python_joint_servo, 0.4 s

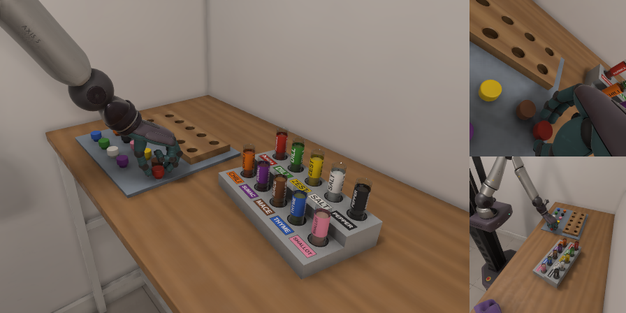R joints -58 41 -33 119 43 -6 0, 479 183 35, 0 0 -100, 99 -10 0, 31, tips 15 24 124, 24 70 125, 6 70 125, -10 41 66, -22 39 60. Torso joints 684. Base. Camera 184 -438 435, 57 67 -48, 77 -64 2
arm.servo_j([-1.016, 0.723, -0.568, 2.082, 0.748, -0.097, 0.003])
arm.gripper.move(0.031)
arm.move_thumb(0.015, 0.024, 0.124)
arm.move_index(0.024, 0.070, 0.125)
arm.move_middle(0.006, 0.070, 0.125)
arm.move_ring(-0.010, 0.041, 0.066)
arm.move_little(-0.022, 0.039, 0.060)
torso.move(0.684)
base.move(0.000, 0.000, 0.000)

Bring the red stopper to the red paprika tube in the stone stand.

arm.servo_j([-1.004, 0.727, -0.552, 2.082, 0.750, -0.108, 0.001])
arm.gripper.move(0.019)
arm.move_thumb(0.015, 0.031, 0.124)
arm.move_index(0.024, 0.065, 0.125)
arm.move_middle(0.006, 0.063, 0.125)
arm.move_ring(-0.010, 0.040, 0.066)
arm.move_little(-0.021, 0.040, 0.060)
